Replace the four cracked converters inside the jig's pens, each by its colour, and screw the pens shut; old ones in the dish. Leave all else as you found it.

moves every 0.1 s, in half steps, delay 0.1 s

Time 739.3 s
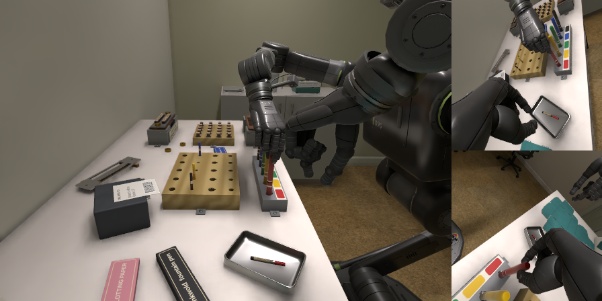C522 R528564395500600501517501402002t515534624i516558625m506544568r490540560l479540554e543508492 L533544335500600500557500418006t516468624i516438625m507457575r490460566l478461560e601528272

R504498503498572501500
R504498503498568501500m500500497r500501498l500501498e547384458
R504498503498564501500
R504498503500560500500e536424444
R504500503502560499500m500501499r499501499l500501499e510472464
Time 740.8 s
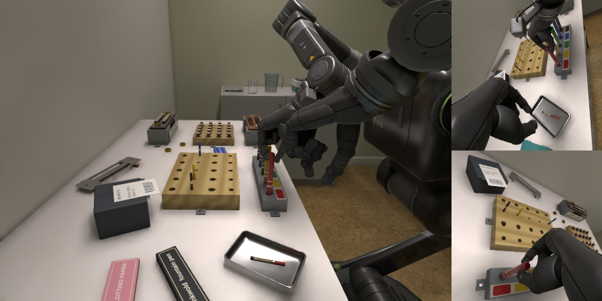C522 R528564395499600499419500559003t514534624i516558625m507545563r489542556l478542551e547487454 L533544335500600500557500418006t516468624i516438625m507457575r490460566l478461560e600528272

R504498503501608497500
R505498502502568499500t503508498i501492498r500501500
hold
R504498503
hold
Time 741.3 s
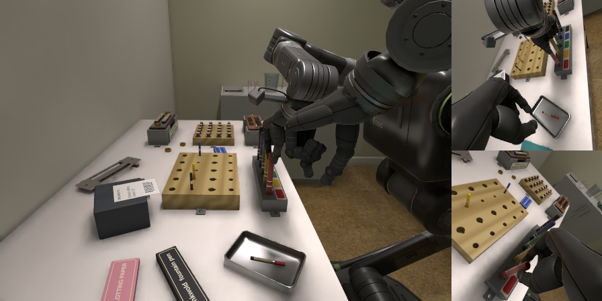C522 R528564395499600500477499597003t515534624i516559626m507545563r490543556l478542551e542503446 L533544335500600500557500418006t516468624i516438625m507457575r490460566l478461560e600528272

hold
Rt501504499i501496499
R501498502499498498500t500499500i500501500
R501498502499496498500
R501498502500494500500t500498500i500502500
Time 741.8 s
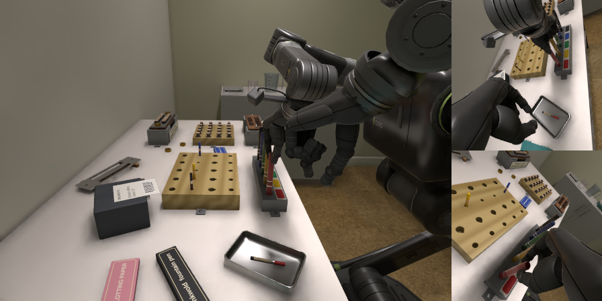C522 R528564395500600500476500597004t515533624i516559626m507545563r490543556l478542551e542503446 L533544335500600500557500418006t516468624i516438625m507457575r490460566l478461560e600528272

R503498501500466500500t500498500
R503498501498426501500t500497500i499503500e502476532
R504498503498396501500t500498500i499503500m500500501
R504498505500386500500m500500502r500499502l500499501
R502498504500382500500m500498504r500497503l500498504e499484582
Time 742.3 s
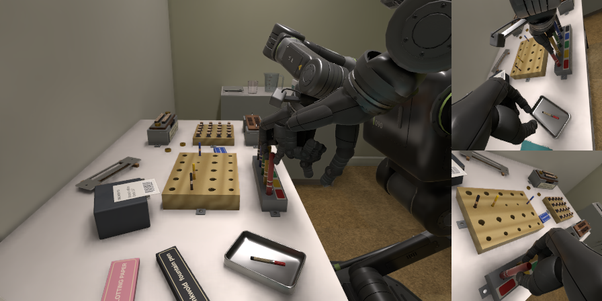C522 R528564395500600499436501577009t515530624i515563626m507545563r490543556l478542551e542499452 L533544335500600500557500418006t516468624i516438625m507457575r490460566l478461560e600528272

R501498502500382500500m500497505r500498506l501497504
R503498501500384500500i500500499m500499504r500500504l501499505
R503498501500384500500m500500503r500500503e506516608
R504498503498382501500m500500502r500500502l501500503
R502498504498382501500m500500502r500500502e516530605
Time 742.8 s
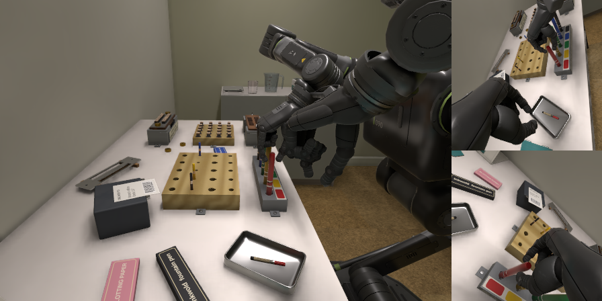C522 R528564395501600500401501484009t515530624i515564625m507543569r490541562l478539556e542499476 L533544335500600500557500418006t516468624i516438625m507457575r490460566l478461560e600528272

R501498502498390501500m500500502r500500502l500500502e518520582
R500496500498406501500m499500502r500500502l500500502
R500496500499414498500m499500502r500500502
R499498503499418498500m500500502
R499498503498418501500e489562510
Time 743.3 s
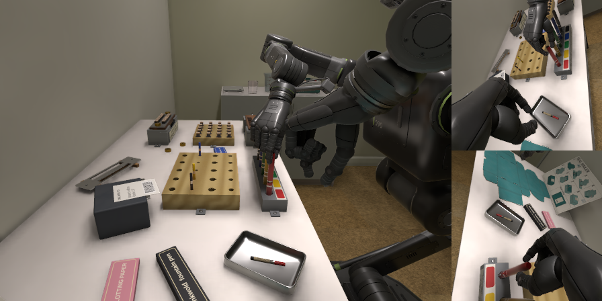C522 R528564395500600501452500412009t515530624i515564625m506543572r490541565l478539560e545505494 L533544335500600500557500418006t516468624i516438625m507457575r490460566l478461560e601528272

R501498502498418501500m500501502e480594496
R501498502500406500500e474612468
R501500502500396500500
R503498501500386500500
R503498501501384502500e475518408
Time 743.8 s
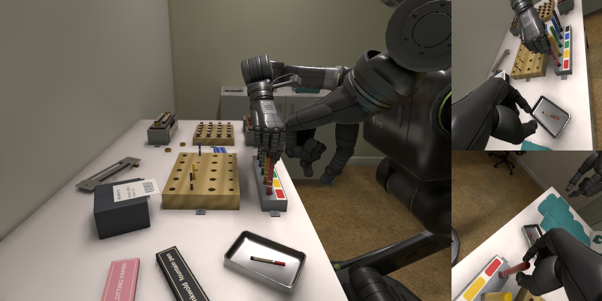C522 R528564395500600500529500404009t515530624i515564625m506543574r490541566l478539560e540526490 L533544335500600500557500418006t516468624i516438625m507457575r490460566l478461560e601528272

R503498501499382503500e479496397
R501498502499382503500
R501498502501382502500e492468389
R503500501503386501500t500501500e501440394
R501496502501422502500t500505500i500496500e505440429
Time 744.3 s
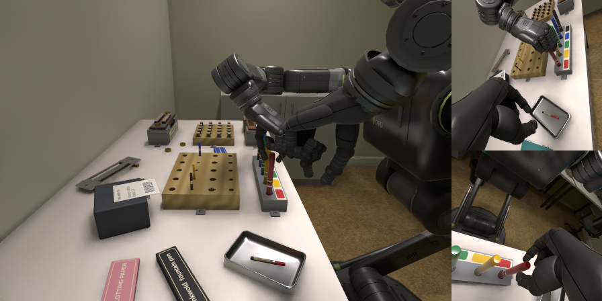C522 R528564395500600499597499476009t515530624i515564625m506543574r490541566l478539560e536527466 L533544335500600500557500418006t516468624i516438625m507457575r490460566l478461560e601528272

R502496504501468502500
R501500506501498502500t500504500i500496500
R500500504501508502500i501496500
R501498502501540502500t500499500i500496500
R503498501501582502500t501503499i501497499e498502572
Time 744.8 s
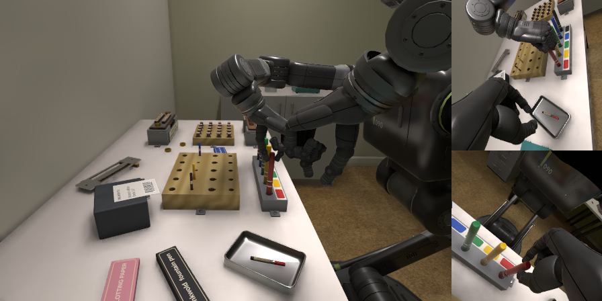C522 R528564395500600500600500507003t515534624i515561626m506544574r490541566l478539560e536519458 L533544335500600500557500418006t516468624i516438625m507457575r490460566l478461560e600528272

R502498504500612500500t501509497i501493497m500500497r500500497l501500497e503496602
R500498504497618499500t501510497
R501496502497618499500i501493498m500500497r500500497e520482610
R503498501498616501500m500500497r500500497l501500497
R503496501500612500500m500500497e531448580
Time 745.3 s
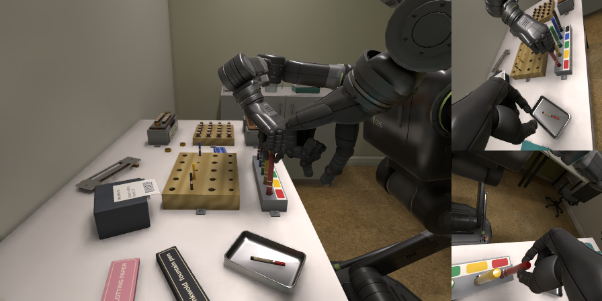C522 R528565395500600500569500428002t515535624i516560625m506544571r490541563l479539557e538518481 L533544335500600500557500418006t516468624i516438625m507457575r490460566l478461560e601528272

R503496501498606501500m500500497r500500497e536422558
R503498501498594501500m500500497r500501497l500500498e538400529
R503498501498582501500
R504498503497572499500m500500497r500501497l500501498
R503498501497568499500e539398466
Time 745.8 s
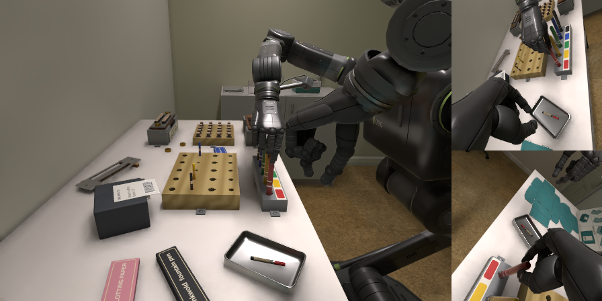C522 R528564395500600501489501401002t515535624i516559625m506544567r490541559l479539554e547498493 L533544335500600500557500418006t516468624i516438625m507457575r490460566l478461560e601528272

R501498502500566500500t502508498m500500497r500501498l500501498
R501498502500564500500e532426450
R504498503500562500500e508476470
R502498504500566500500m500501499r499501499l500501499e485514483
R501498502500586500500
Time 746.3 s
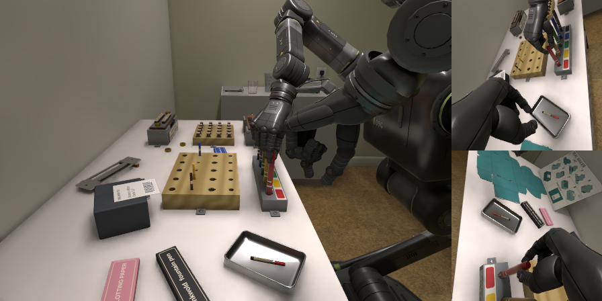C522 R528564395500600500437500422002t515535624i516559625m507544564r490542556l478540551e554479484 L533544335500600500557500418006t516468624i516438625m507457575r490460566l478461560e600528272

R500498500500606500500
R502498499498618501500
R502498499498618501500
R501498502500618500500e487518400
R501498502500618500500e462564418
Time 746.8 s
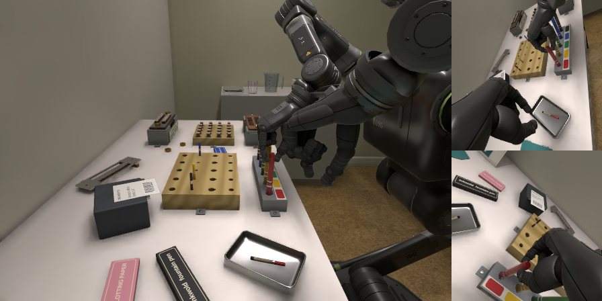C522 R528564395500600499400500500002t515535624i516559625m507545563r490543556l478541551e552478465 L533544335500600500557500418006t516468624i516438625m507457575r490460566l478461560e601528272

R501498502499618498500e444604438
R501498502499620498500e444622447
R501500502499620498500e465602444
R503500501501606497500t501506498i500495498
R503498501501564497500t500502500i500499500
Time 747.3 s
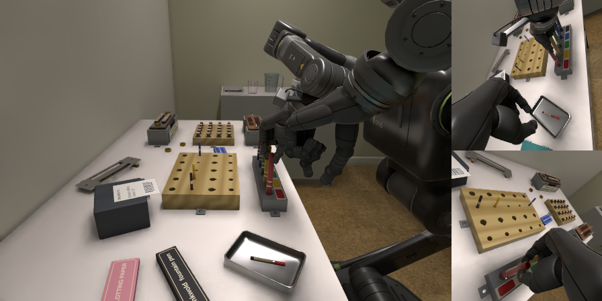C522 R528564395499600499450500586003t515535624i516559625m507545563r489543556l478541551e542500449 L533544335500600500557500418006t516468624i516438625m507457575r490460566l478461560e600528272

Rt500499500i500501500
R502498504500500500500t500498500i500501500
R502500504500486500500t501498500i500502500
R501500502498446501500t501498500i500502500
R501498502498408501500
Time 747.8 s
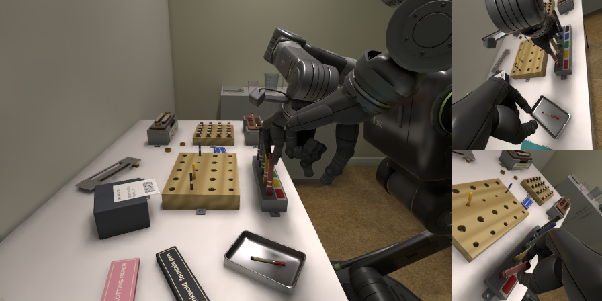C522 R528564395500600500472500596006t514532624i516561625m507545563r489543556l478541551e542503446 L533544335500600500557500418006t516468624i516438625m507457575r490460566l478461560e600528272

R504496503500386500500t500498500m500500502r500499502l500499501e499472560
R504498503500382500500m500501504r501497503l501498505
R503498501500384500500m500500505r500498506
R503498501500384500500i499501500m500497506r500499504e500498599
R501498502500384500500m500498506
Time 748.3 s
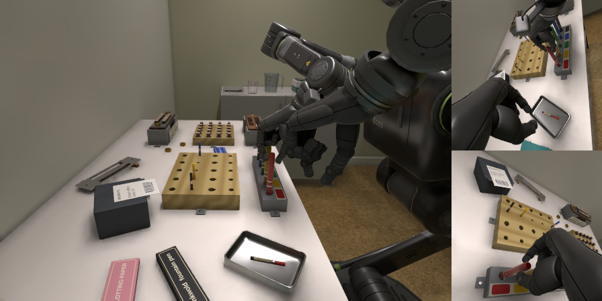C522 R528565395500600500406500535009t515530624i516563625m507545566r490540559l478539554e541498463 L533544335500600500557500418006t516468624i516438625m507457575r490460566l478461560e600528272

R502498504500384500500r500500502l500500502e510518610
R504498503500384500500m499501503
R503498501500388500500r500500502e517522594
R501496502497396499500m500500502r500500502l501500502
R501496502497410499500r500500502e511522548
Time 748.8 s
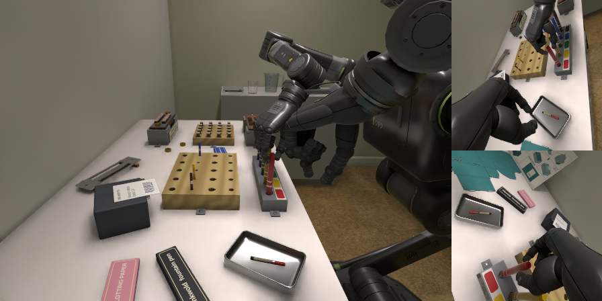C522 R528565395500600501422500438009t515530624i515564626m506544573r490540563l478539557e544503489 L533544335500600500557500418006t516468624i516438625m507457575r490460566l478461560e600528272

R501498502497416499500m500500501r500500502
R498498501500418500500r500500502l500500501
R498498501500420500500e484574499
R500498500500414500500e476610482
R501500502500402500500e473608457
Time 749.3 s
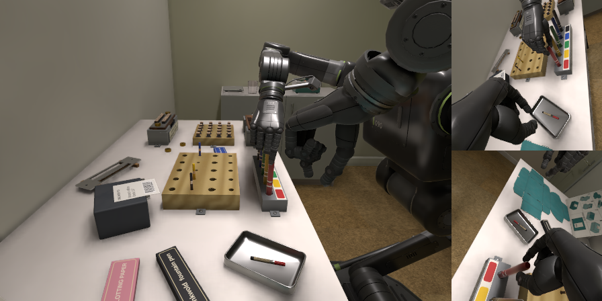C522 R528564395500600500485500401009t515530624i515564626m506543574r490540566l479539559e544513496 L533544335500600500557500418006t516468624i516438625m507457575r490460566l478461560e600528272

R502500504500392500500
R503498501500384500500
R503498501498382501500e477504403
R503498501499382503500
R501498502501380502500e488478389
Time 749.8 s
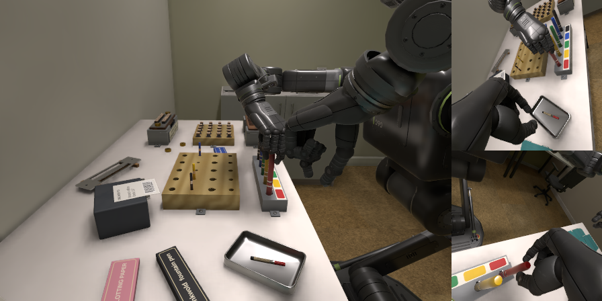C522 R528565395501600500571499430009t515530624i515564626m506543574r490540566l478539560e537529479 L533544335500600500557500418006t516468624i516438625m507457575r490460566l478461560e601528272

R503498501501380502500e496452387
R501498502501400502500e503434408
R501496502501444502500
R502500504
R500498504501498502500
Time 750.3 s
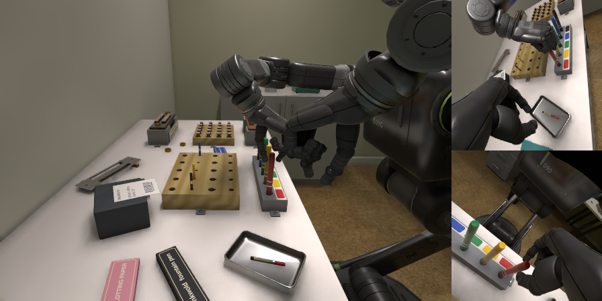C522 R528564395501600499600500510009t515530624i515564626m506543574r490540566l478539560e537519457 L533544335500600500557500418006t516468624i516438625m507457575r490460566l478461560e601528272

hold
Rt500502500i500498500
R503498501500502500500t500505500i501495500
R503498501500504500500i501494500 L503498501
R502500504500504500500t500505500i501494500
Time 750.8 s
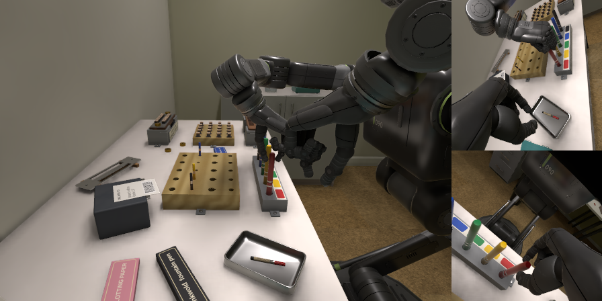C522 R528564395500600500599500511006t515532624i515562626m506543574r490540566l478539560e537519457 L533544335500600500557500418006t516468624i516438625m507457575r490460566l478461560e601528272

R502500504500508500500t500501499i500498499
R501498502500540500500t501505498i501494498m500500499r500500499l500500499e499500536
R501498502500582500500t501508497i501491496m500500497r500500497l501500497
R502498504498608501500i501492497e503496602
R502498504498618501500t501508498m500500497r500500497
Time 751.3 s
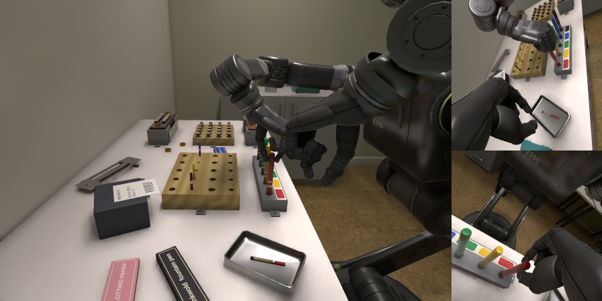C522 R528565395500600500598500482002t515534624i516559625m506544573r490540565l478539559e536520464 L533545335500600500557500418006t516468624i516438625m507457575r490460566l478461560e600529272

R504496503498620501500m500500497r500500497l501501497e519478608
R503498501499618498500m500500497
R501498502497612499500m500500497r500500497e531448580
R503498501498604501500m500500497r500501497l500500498e536422558
R504496503498594501500e538400529
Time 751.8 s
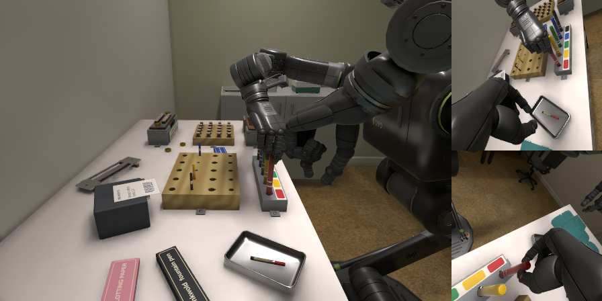C522 R528565395500600501536501407002t515535624i516559625m506544569r490540561l479540554e541513489 L533544335500600500557500418006t516468624i516438625m507457575r490460566l478461560e601528272

R504496503498580501500m500500497r500501497l500500498
R503498501497570499500
R503498501497566499500m500500497l500501499
R501498502500564500500r499501499l500501499e542398447
R504498503500562500500e533424447
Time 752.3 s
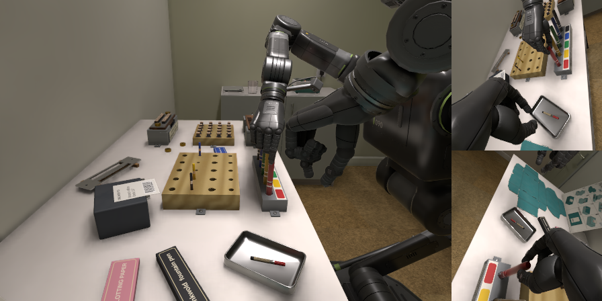C522 R528565395500600500467500406002t515535624i516559625m506544565r490541557l479540552e550489490 L533544335500600500557500418006t516468624i516438625m507457575r490460566l478461560e601528272

R503498501500562500500m500501499r500501499l500501499e511468466
R501498502500566500500e487510482
R501498502500586500500e481512460
R501498502500604500500
R502498499500614500500e502474395
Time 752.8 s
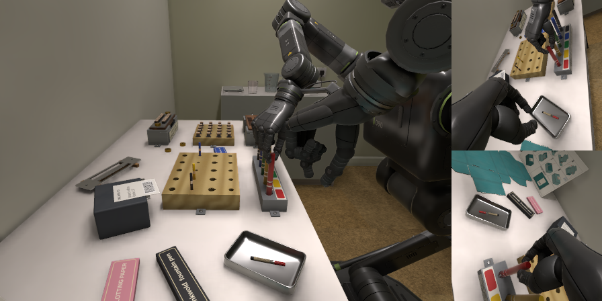C522 R528565395500600500419500442002t515535624i516559625m506545563r490542556l478542551e552481481 L533544335500600500557500418006t516468624i516438625m507457575r490460566l478461560e600528272

R502498499498618501500
R500498500498618501500e490512399
R501498502500618500500e461562421
R501498502500616500500e443602440
R501498502499618498500e445620444
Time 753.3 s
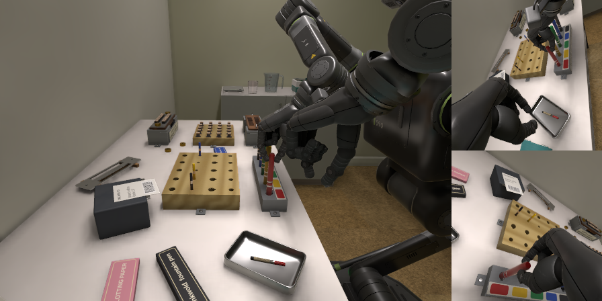C522 R528564395499600499408500539003t514534624i516559625m506545563r490542556l478542551e550482457 L534544335500600500557500418006t516468624i516438625m507457575r490460566l478461560e600528272

R501500502499618498500e463606444
R503498501501612497500t502506498i501494498
R503498501502572499500t501502500i500498500
R502500504500526500500t500499500i500501500
R502498504497500499500t500498500i500501500
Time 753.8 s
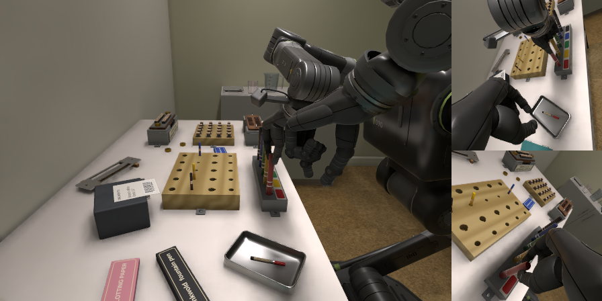C522 R528565395500600500474499597003t514534624i516560625m506545563r490542556l478542551e542503446 L533544335500600500557500418006t516468624i516438625m507457575r490460566l478461560e601528272

R501498502499488498500t500498500i500502500
R501498502500452500500i500502500
R501500502500412500500
R504498503500388500500t501498500m500501503r500498503l500499501
R504498503500384500500m500501504r500497503l501497503
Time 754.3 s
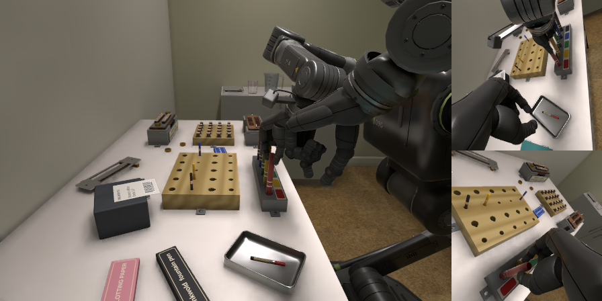C522 R528565395500600500446500584007t514532624i516562625m506545563r490542556l478542551e541501450 L533544335500600500557500418006t516468624i516438625m507457575r490460566l478461560e601528272

R503498501498382501500m500498506r500499506l501498505
R501498502500382500500i499501500m500499504r500500504l500500504
R503498501500384500500m500500504r500499503l500500503e499526606
R504498503500384500500m500500502r500500502
R502498504500386500500m500500502r500500502l500500502
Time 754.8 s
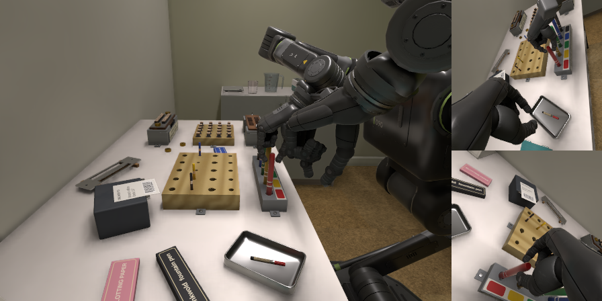C522 R528565395500600500400500496009t515530624i515564625m507544569r490540562l478540556e541501473 L533544335500600500557500418006t516468624i516438625m507457575r490460566l478461560e601528272

R502498504500388500500m500500502r500500502l500500502e516534596
R501498502497398499500m500500502r500500502
R500498500497408499500m500500502r500500502l501500502
R500496500497414499500
R501498502499416498500m500500502
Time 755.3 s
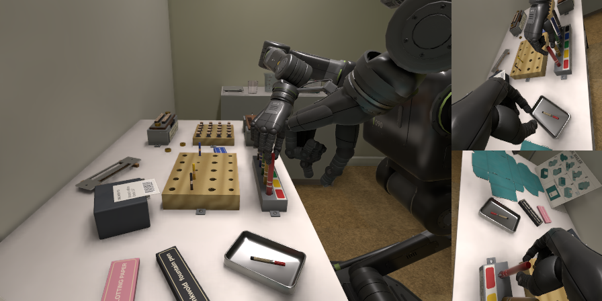C522 R528565395500600500444500417009t515530624i515564625m507544572r490540565l478539559e544510494 L533544335500600500557500418006t516468624i516438625m507457575r490460566l478461560e601528272

R501498502500414500500
R501498502500412500500
R501498502500406500500
R501498502500400500500
R501498502498390501500
